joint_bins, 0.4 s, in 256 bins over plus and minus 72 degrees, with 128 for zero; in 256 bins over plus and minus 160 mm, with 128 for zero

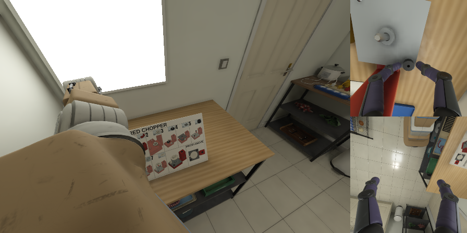R joints 150 -10 -146 63 -67 81 58, 409 -137 559, 0 0 -100, 0 100 0, 126, tips 0 -74 146, 0 74 147. L joints -35 84 -56 51 2 34 -3, -8 743 59, 0 0 -100, 1 100 0, 32, tips 0 24 146, 0 -24 147. Torso joints 682. Base. Head 57 40. Camera 59 76 721, 41 64 -65, 84 -54 0

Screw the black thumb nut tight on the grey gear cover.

128 128 128 128 128 128 128 255 128 128 128 128 128 128 128 128 128 128 128 128 131 48 128 125 128 128 132 128 128 128 128 128 128 128
